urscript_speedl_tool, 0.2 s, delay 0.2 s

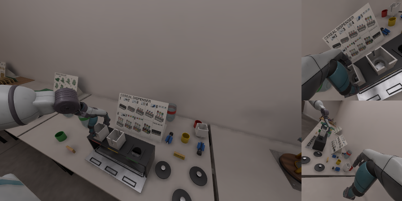R 569 319 172, -16 97 20, -58 -26 78, 60, tips 21 3 153, 21 112 154, 8 55 93. L -299 472 400, -8 98 -17, -39 -19 -90, 62, tips 22 -14 153, 30 -97 155, 6 -97 155. Base. Camera 684, 0 56 83, 100 0 0

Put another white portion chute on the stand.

speedl(in_tool([0.000, 0.000, 0.000, 0.00, 0.00, 0.00]), a=5) # right
rq_move(126) # right
set_thumb([0.000, 0.000, 0.000]) # right
set_index([0.000, 0.000, 0.000]) # right
set_middle([0.000, 0.000, 0.000]) # right
speedl(in_tool([0.000, 0.000, 0.000, 0.00, 0.00, 0.00]), a=5) # left
rq_move(106) # left
set_thumb([0.000, 0.020, 0.000]) # left
set_index([0.000, -0.025, 0.000]) # left
set_middle([0.000, -0.022, 0.001]) # left
set_base([0.000, 0.000, 0.00])
